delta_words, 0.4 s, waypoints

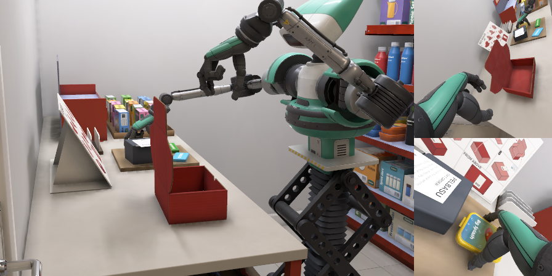R -264 464 1915, 0 100 0, -96 0 -28, 96, tips 15 -12 123, 24 106 124, 6 106 126, -10 40 66, -22 39 59. L 37 133 1095, -7 100 4, 86 8 -50, 50, tips 15 -14 124, 24 -79 125, 6 -80 125, -10 -40 66, -22 -39 60. Base. Camera 1379, 0 22 98, 100 -1 0

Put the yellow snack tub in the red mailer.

R up 1 tipaway 0 close 8t500512501i500500500m500492499r500500500l500500500 L left 1 close 1t500500500m500501500r500500500l500500500 B500501500
